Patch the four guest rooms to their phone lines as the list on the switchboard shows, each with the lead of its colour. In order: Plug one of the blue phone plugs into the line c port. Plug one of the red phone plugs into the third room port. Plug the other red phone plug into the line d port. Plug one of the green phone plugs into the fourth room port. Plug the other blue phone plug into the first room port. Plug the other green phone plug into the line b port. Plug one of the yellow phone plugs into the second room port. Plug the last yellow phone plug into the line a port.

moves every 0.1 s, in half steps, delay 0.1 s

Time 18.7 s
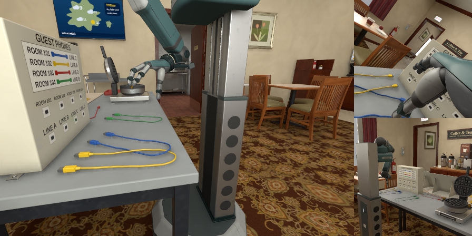C516 R473517392471588462439453437096t515488623i521606624m504606625e462421386

hold
Rm500498500
Ri498500500m500481499
Ri496500500m500456485
Ri495500500m501444462
Rm502458456
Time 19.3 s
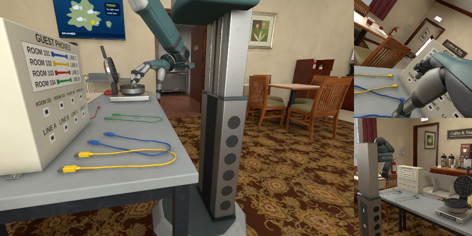C516 R473517392471588462439453437086t515488623i518605624m504573618e462421386

Ri498500500m502481468
Rm501496486
Rm501499494
Rt500501500i499499500m500500495
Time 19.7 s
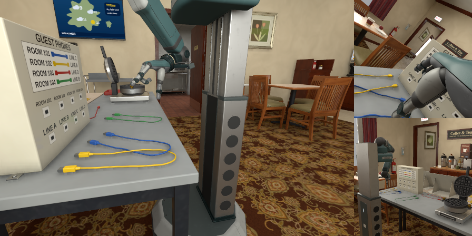C516 R473517392471588462439453437071t515488623i516605624m506544578e462421386

R488502510501508497500t500511501i499489501
R471506529501518494500t500514501
R458508542503528491500t500515501i500486501
R448510548504532488500t500513500i500487500
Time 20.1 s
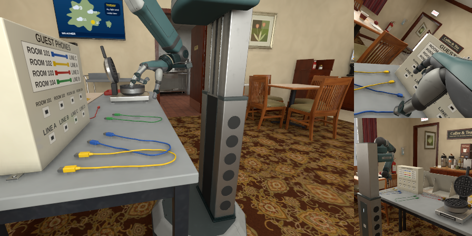C516 R469518396470589465432455442055t515499624i515595625m506544574e458421389

R445510551502534489500t500513500i500487500
R444508553502534489500t500513500i500488500
R442510554504534488500t500512500i500488500
R439510557501534487500t500510500i500488500
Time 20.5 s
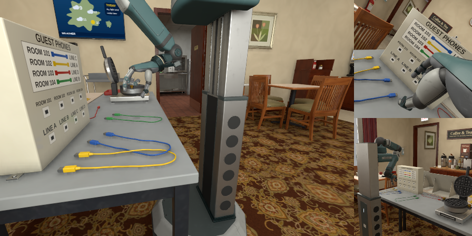C516 R457520407471592475416463461032t515514624i515579625m506544574e446417403

R439510559501534487500t500509500i500488500
R437510561501534487500t500509500i500495500
R435512562501534487500t500503500i500495500
R433512565500532486500t500503500
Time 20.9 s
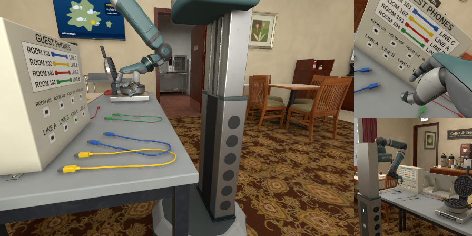C516 R446523418474595481406471481016t515524625i515567626m506543574e436409420

R429512570500532486500t500503499i501495499
R426512573497532485500t501514496i502486496m500500498
R423514577497532485500t500505499i500495499m500500499
R423514577497530485500t501510497i501490497m500500498
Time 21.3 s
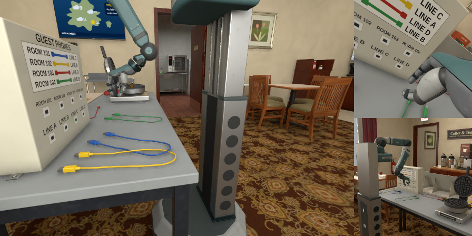C516 R429526435482597486402483508002t516533623i516558623m506544573e432400438

R421516576497528485500t499494502i498508502m500500502
R420518574496526486500i499508502
R417524564497520488500m500500502
R413534550497514488500
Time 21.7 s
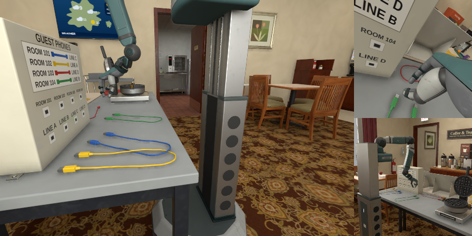C516 R411530450490598485404494528007t515530624i515563625m506544574e432394453

R412542534497508492500
R416546517499504496500
R431542504499500498500
R450534497500498500500
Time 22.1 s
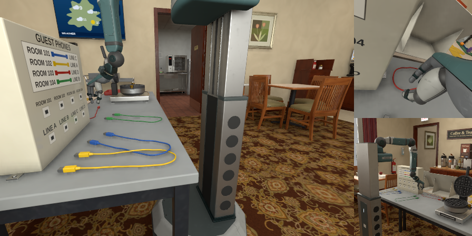C516 R393540456494598483406500533010t515529624i515564625m506544575e432399458

R471520495
R489508498
hold
hold
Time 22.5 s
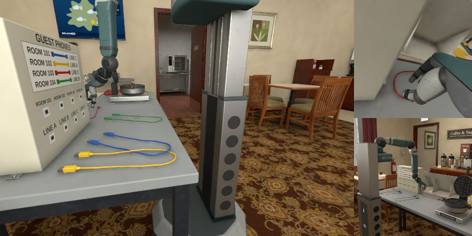C516 R387543455495598483405500532010t515529624i515564625m506544575e432405457

R500504500
R499524498
R499544496500498500500
R499552496
